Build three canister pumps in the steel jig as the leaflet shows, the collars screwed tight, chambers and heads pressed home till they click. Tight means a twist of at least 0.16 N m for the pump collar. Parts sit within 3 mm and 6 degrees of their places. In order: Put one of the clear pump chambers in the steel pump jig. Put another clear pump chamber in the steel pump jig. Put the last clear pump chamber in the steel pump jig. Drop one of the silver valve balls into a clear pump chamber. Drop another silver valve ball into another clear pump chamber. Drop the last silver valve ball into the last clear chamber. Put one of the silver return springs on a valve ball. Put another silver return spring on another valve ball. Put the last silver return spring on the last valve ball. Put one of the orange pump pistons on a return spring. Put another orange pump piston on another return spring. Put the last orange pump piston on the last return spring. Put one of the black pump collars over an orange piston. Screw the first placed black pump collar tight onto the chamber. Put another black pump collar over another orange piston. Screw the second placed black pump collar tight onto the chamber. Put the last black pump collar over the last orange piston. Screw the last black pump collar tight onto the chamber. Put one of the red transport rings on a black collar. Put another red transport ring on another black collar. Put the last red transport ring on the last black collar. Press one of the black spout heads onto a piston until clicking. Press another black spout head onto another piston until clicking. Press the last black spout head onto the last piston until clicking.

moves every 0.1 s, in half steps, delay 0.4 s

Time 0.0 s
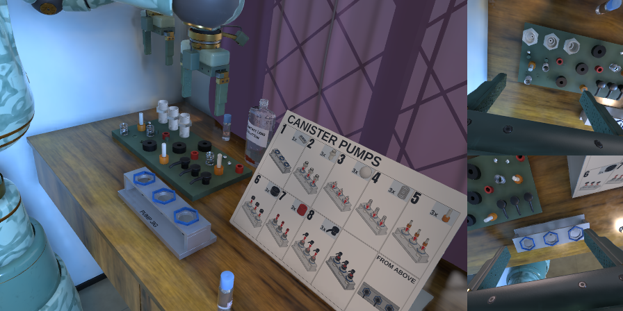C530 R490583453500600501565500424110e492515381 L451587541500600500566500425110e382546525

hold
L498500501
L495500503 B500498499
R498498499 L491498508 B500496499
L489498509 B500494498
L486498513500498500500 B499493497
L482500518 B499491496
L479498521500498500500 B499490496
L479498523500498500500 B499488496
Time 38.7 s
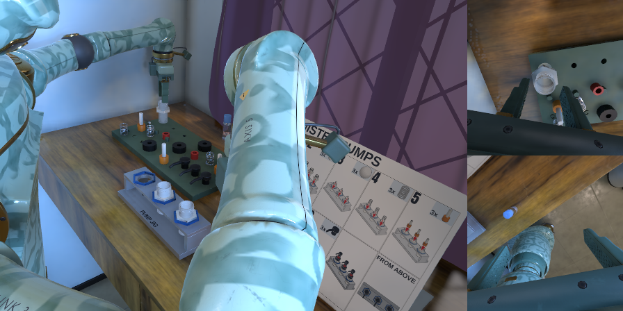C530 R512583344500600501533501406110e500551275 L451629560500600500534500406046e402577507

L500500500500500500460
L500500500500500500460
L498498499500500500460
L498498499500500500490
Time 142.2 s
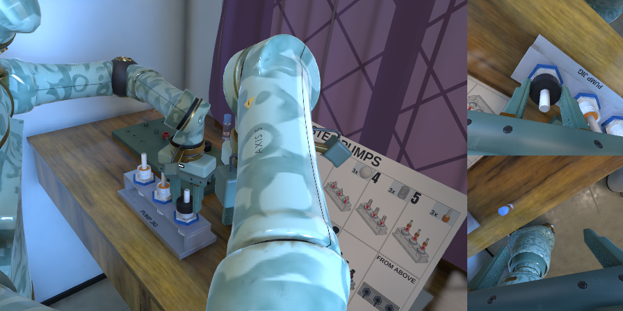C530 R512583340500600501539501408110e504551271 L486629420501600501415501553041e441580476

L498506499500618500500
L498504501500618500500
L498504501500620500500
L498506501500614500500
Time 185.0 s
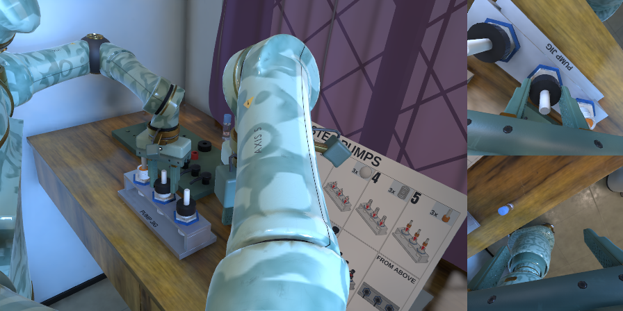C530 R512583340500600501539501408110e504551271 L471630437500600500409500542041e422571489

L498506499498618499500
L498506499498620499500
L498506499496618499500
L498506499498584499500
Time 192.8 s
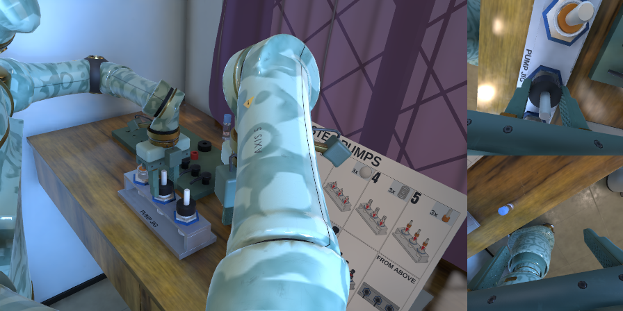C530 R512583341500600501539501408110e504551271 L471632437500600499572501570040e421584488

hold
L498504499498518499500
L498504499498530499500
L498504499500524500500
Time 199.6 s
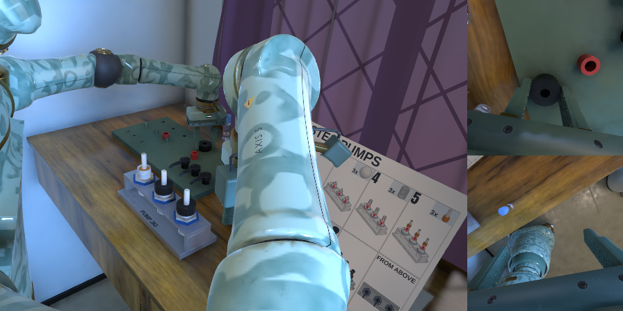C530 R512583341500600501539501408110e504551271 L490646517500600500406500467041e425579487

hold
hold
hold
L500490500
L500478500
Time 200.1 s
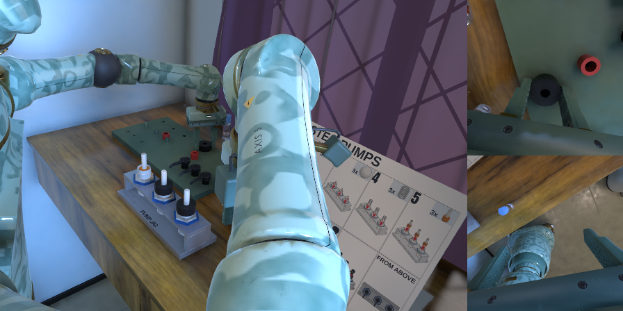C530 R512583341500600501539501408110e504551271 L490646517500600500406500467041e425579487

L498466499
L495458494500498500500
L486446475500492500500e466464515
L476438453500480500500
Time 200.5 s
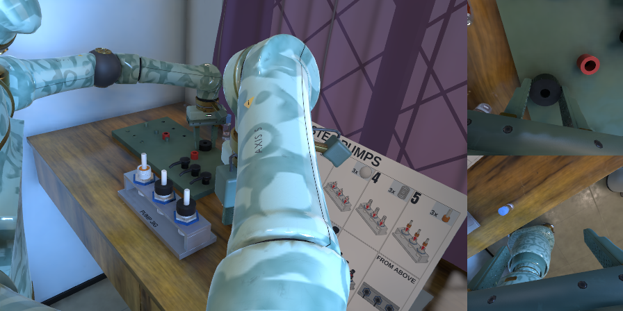C530 R512583341500600501539500408110e504551271 L490645517500600500406500467041e425578487

L465440434500458500500
L459452421498438501500
L452454409498426501500
L447452397498424501500
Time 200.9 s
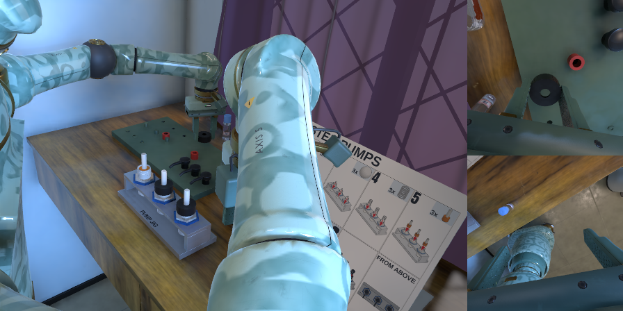C530 R512583341500600501539501408110e504551271 L488636514501600501407501463041e422574489

L442448391498424501500
L443450389497424503500
L443454389497422503500
L443460389498422501500
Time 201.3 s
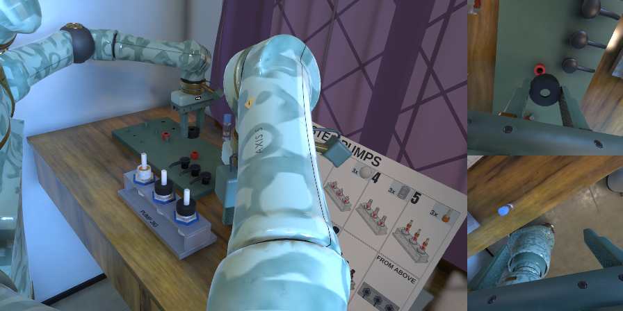C530 R512583341500600501539501408110e504551271 L480625498501600501432502427041e408566494

L447468397498420501500e482466497
Re500496500 L450478406498422501500e491466495
L459498419498442501500e497476495
L465514434498462501500
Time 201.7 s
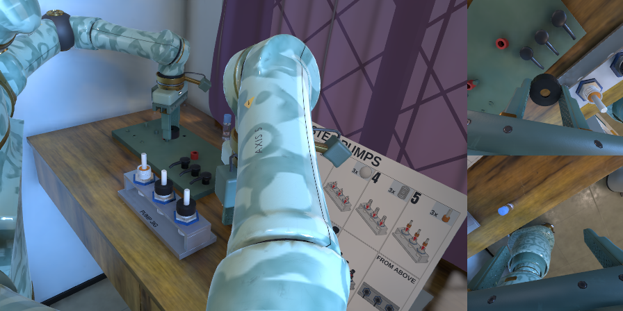C530 R512583341500600501539501408110e504551271 L468615475501600501480501402041e399560495

L480520461498480501500
L492516483
L497510495
L500504500
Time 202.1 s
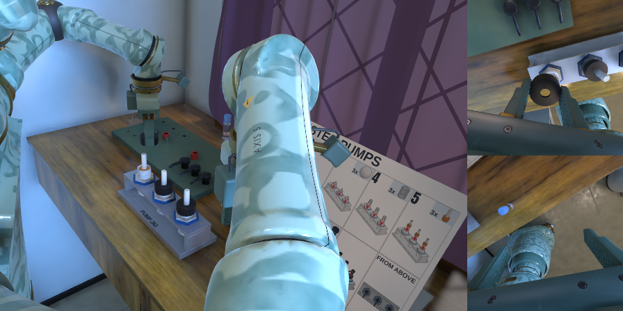C530 R512583340500600501539500408110e504551271 L458613457501600501526501404041e396554494

hold
hold
L498500499
L498504499
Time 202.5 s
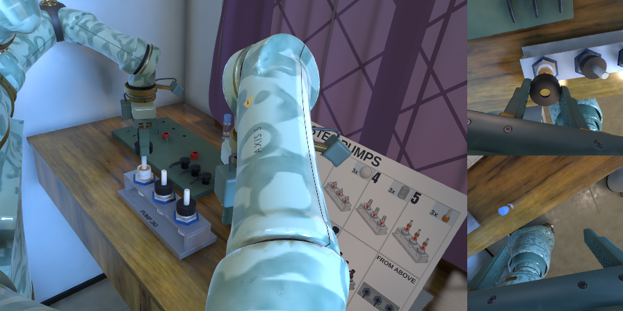C530 R512583341500600501539501408110e504551271 L456616454500600500532500405041e397554494

L499508498
L499510498
L498510499
L498510499
L498512499
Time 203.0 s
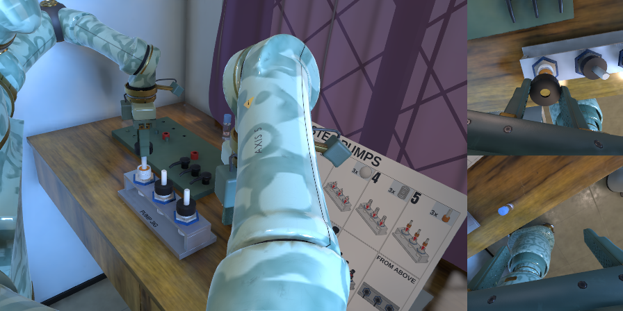C530 R512583341500600501539501408110e504551271 L456616454500600500532500405041e397554494

L500512500
L500512500
L498510499
L498510499
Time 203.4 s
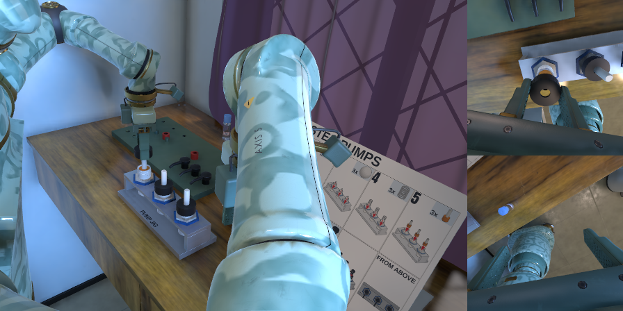C530 R512583341500600501539501408110e504551271 L456619454500600500532500405041e397556494

L498510499
L500512500
L500510500
L501510498
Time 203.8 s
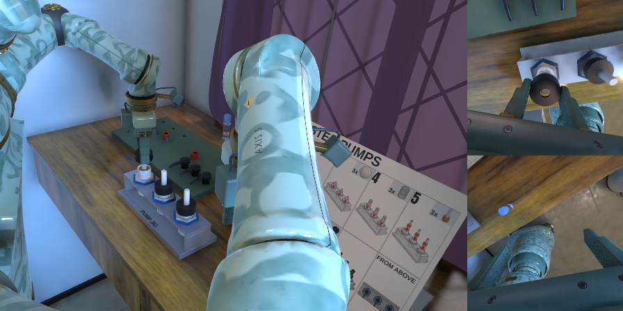C530 R512583341500600501539501408110e504551271 L456621454500600500532500405041e397557494

L499510498
L498512499
L498512499
L498510499
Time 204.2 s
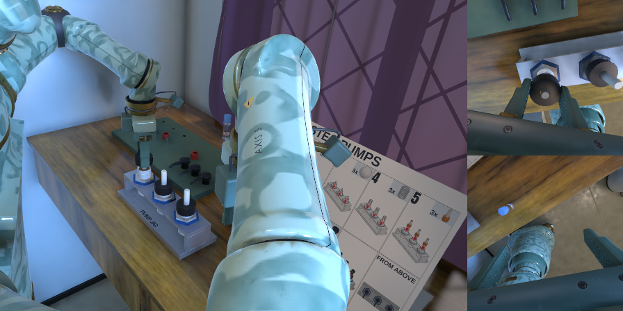C530 R512583341500600501539501408110e504551271 L456624454500600500532500405041e398558495

L500508500
hold
hold
hold
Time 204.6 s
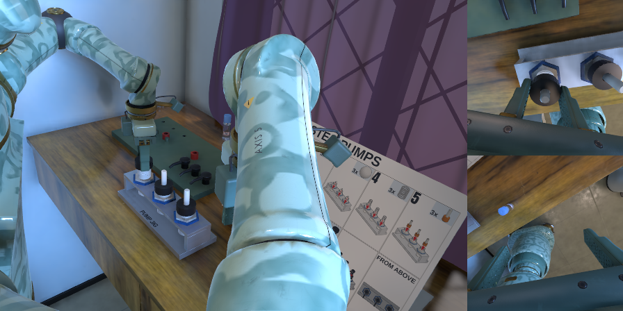C530 R512583341500600501539501408110e504551271 L456626454500600500532500405041e398559495

L498500499500500500510
L498500499500500500509
hold
hold
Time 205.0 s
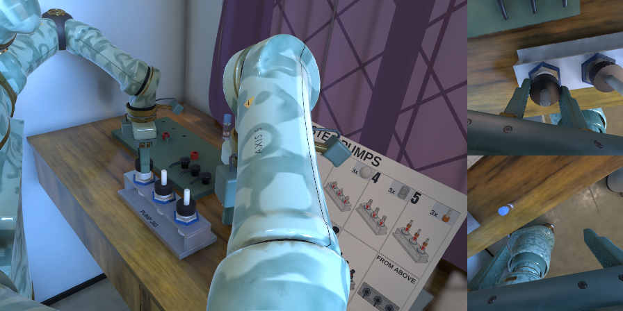C530 R512583341500600501539501408110e504551271 L456627454500600500532500405041e398559495

L500498500500484500500
L500498500500442500500
L498498499500406500500
L498498499500390500500
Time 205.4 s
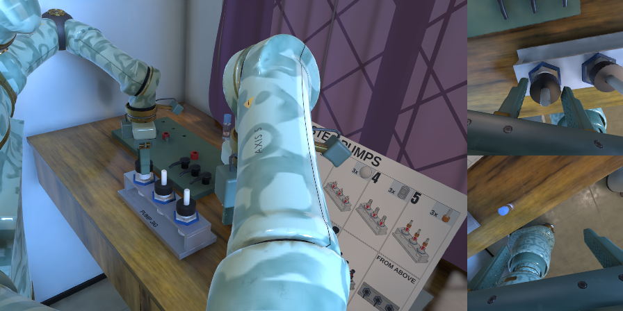C530 R512583341500600501539501408110e504551271 L456627454500600500532500405050e398559495

L498500499500388500500
L500500500500386500500
L500498500500404500485
L500498500500446500500
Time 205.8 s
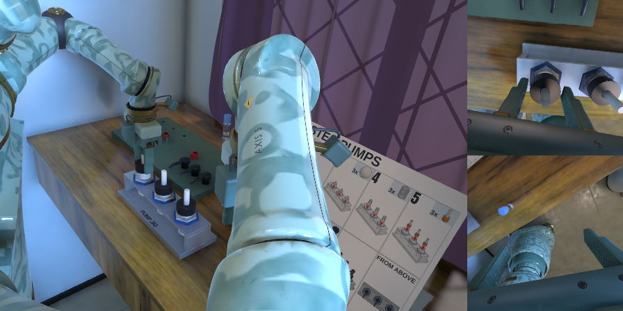C530 R512583341500600501539501408110e504551271 L456627454500600500563500423050e398558495

L498500499500482500500
hold
L498504499500500500494
hold
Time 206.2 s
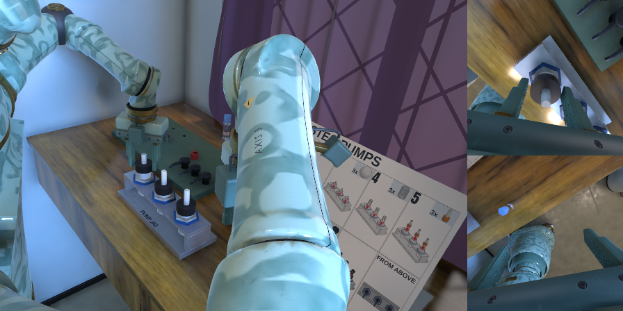C530 R512583341500600501539500408110e504551271 L456627454500600500599500489041e399556494

L498504499
hold
L498506499500516500500
L498506499500556500500
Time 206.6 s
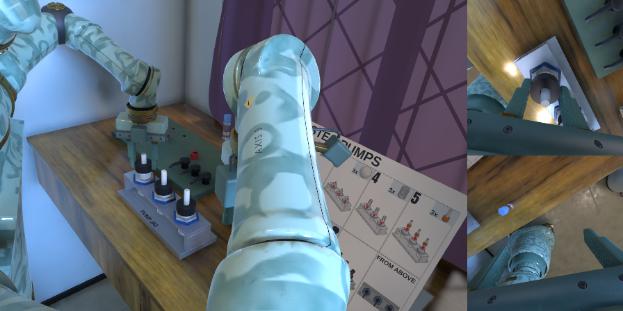C530 R512583340500600501539501408110e504551271 L456627454500600500600500497041e399555494

L500506500499594502500
L500504500499608502500
L500504500500610500500
L498504499500610500500
L498504499500610500500
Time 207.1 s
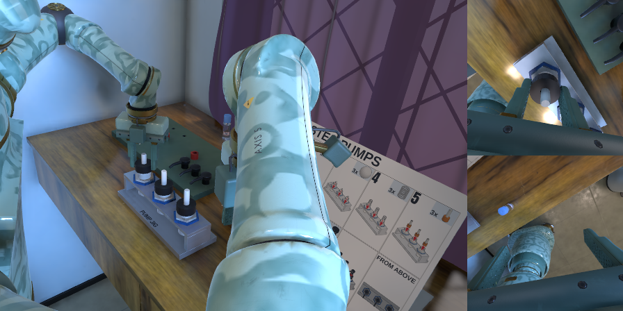C530 R512583340500600501539501408110e504551271 L456627454500600500596500472041e399557494

L498504499500610500500
L500506500500612500500
L500504500500612500500
L500504500502610501500
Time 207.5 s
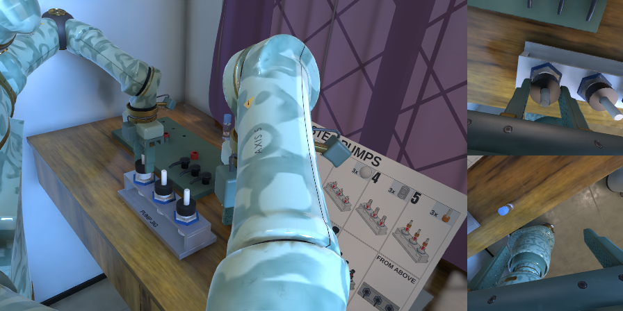C530 R512583340500600501539501408110e504551271 L456628454500600501556501417041e399559495

L500504500502610501500
L500504500500610500500
L500504500500612500500
L500504500500610500500
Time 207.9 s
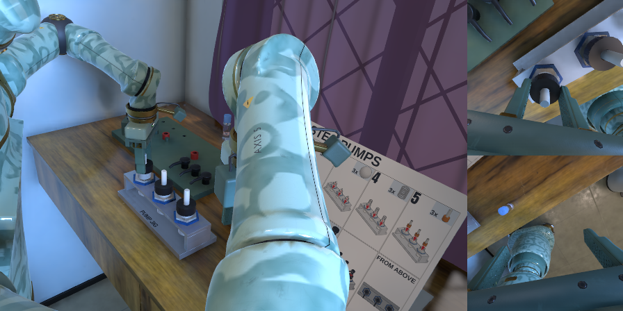C530 R512583340500600501539501408110e504551271 L456628454500600501471501404041e398563495

L500504500500610500500
L500504500498612499500
L500504500500610500500
L498504499500610500500
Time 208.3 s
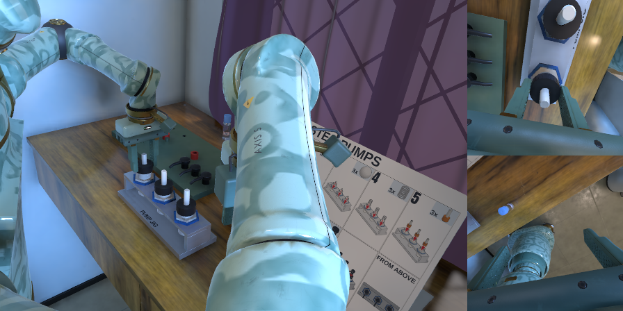C530 R512583340500600501539501408110e504551271 L456628454500600501417501444041e398566495

L498504499500610500500
L498504499500612500500
L500504500500612500500
L500504500500610500500
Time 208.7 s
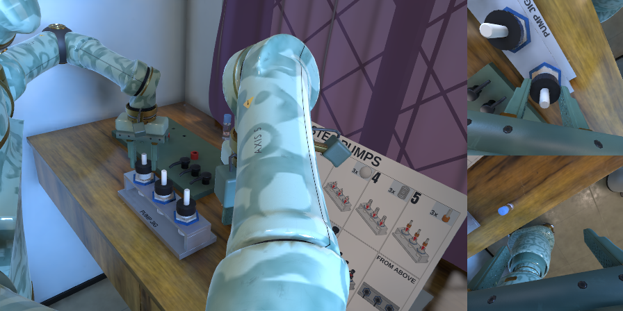C530 R512583340500600501539501408110e504551271 L456628454500600500404500528041e397569496

L500504500500610500500
L498504499500612500500
L498504499500612500500
L498504499500596500500
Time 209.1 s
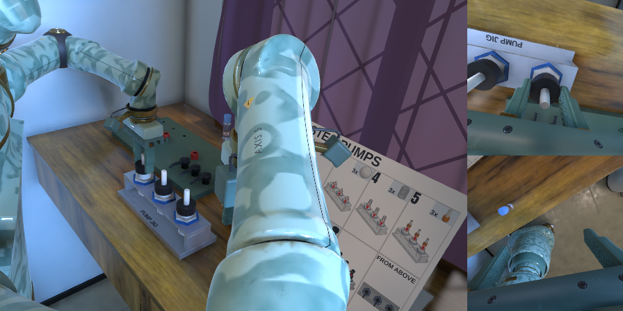C530 R512583340500600501539501408110e504551271 L456628454500600500452500588041e397572496

L500504500500554500500
hold
hold
L500504500500502500510
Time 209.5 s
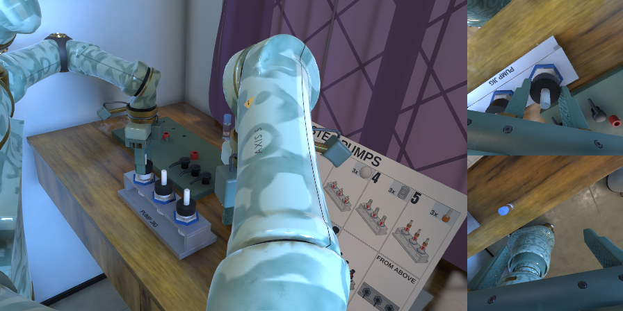C530 R512583340500600501539501408110e504551271 L456628454500600500519500598041e397574496

L498504499500502500509
L500502500500498500500
L500498500500462500500
L500498500500418500500
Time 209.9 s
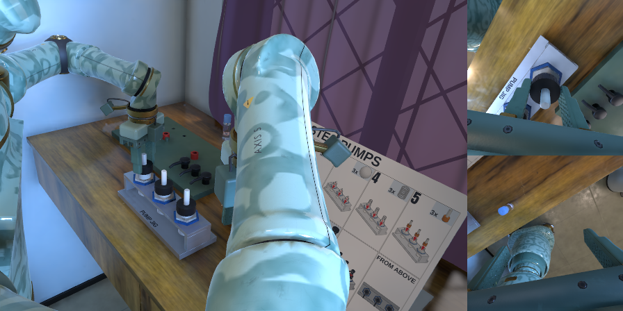C530 R512583340500600501539501408110e504551271 L456628454500600500541500591041e397575496

L498500499500390500500
L498500499502384501500
L500498500502384501500
L500498500500384500500
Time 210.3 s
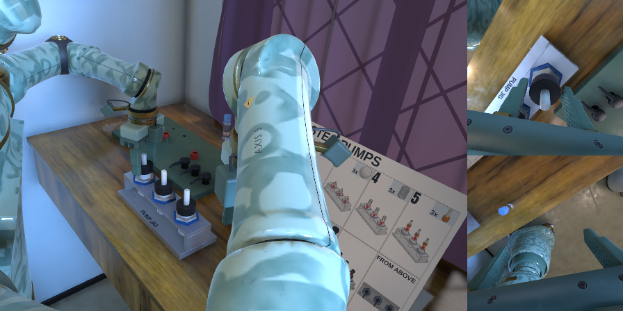C530 R512583341500600501539501408110e504551271 L456629454499600499525501597050e397574496

L500498500500384500500
L498500499500382500500
L498500499502384501500
L498500499502384501500
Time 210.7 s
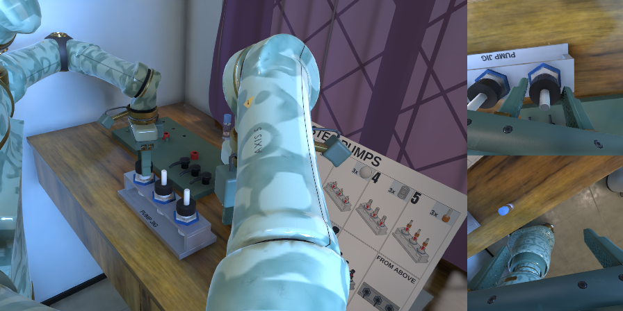C530 R512583341500600501539500408110e504551271 L456629454499600500454500589050e398573496

L500498500500386500500
L500498500500386500500
L500498500500384500500
L498500499500382500500
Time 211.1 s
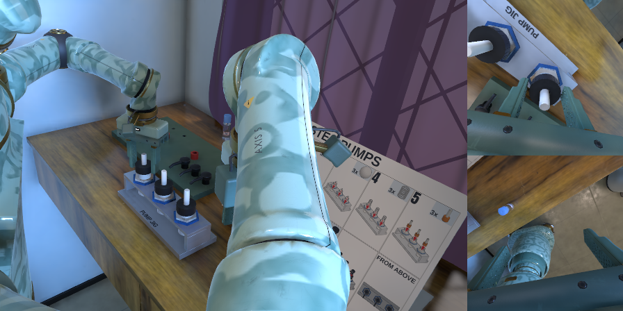C530 R512583341500600501539500408110e504551271 L456629454500600500403500525050e397571496

L498500499500384500500
L498500499500386500500
L501498498500384500500
L501498498500384500500
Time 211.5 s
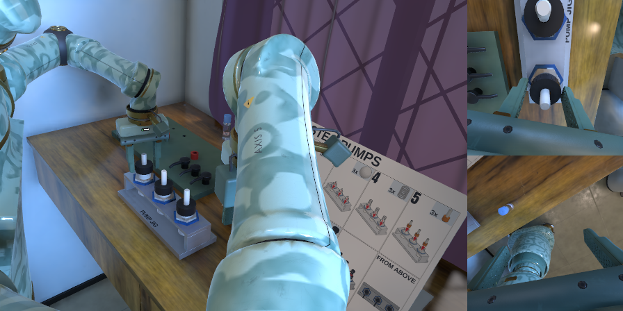C530 R512583341500600501539500408110e504551271 L456629454500600500416500445050e398569496

L498498499500384500500
L498500499500384500500
L498500499498384499500
L500498500500388500485
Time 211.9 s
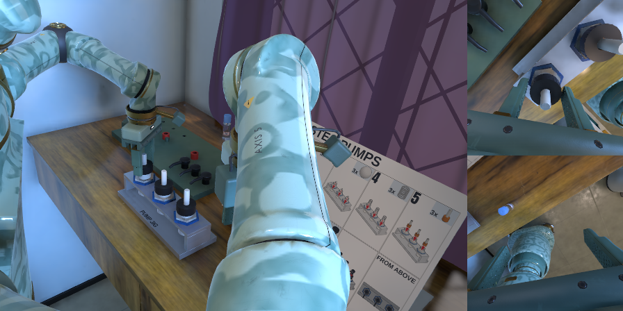C530 R512583341500600501539500408110e504551271 L456629454500600500484500401050e398567496

L500498500500422500500
L500498500500466500500
L500500500
L498502499
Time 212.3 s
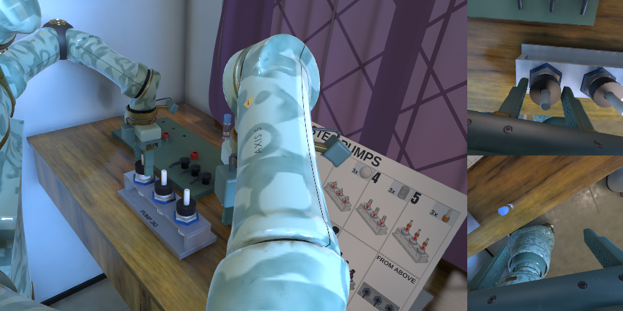C530 R512583341500600501539500408110e504551271 L456629454500600500563500422050e398565495

L498504499500500500500
L498506499
hold
L498506499500504500500
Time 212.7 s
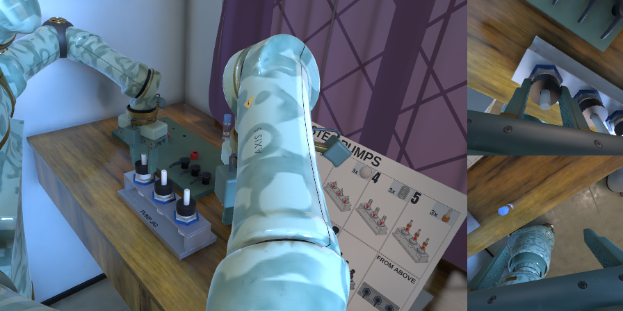C530 R512583340500600501539501408110e504551271 L456629454500600500586500449041e398564495

L498506499500536500500
L498506501500580500500
L498504501500608500500
L500504500500616500500
L500506500500618500500
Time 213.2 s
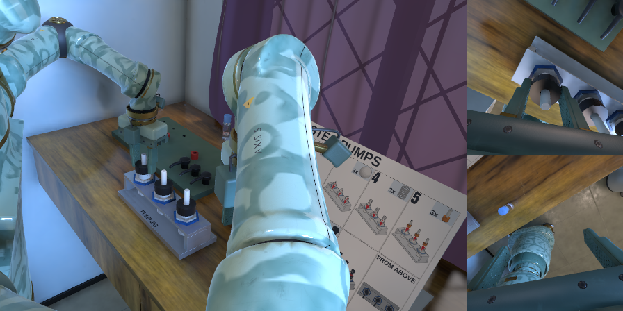C530 R512583340500600501539501408110e504551271 L456629454500600500584500446041e398564495

L500506500500616500500
L498506499500616500500
L498506499500616500500
L498506499500618500500
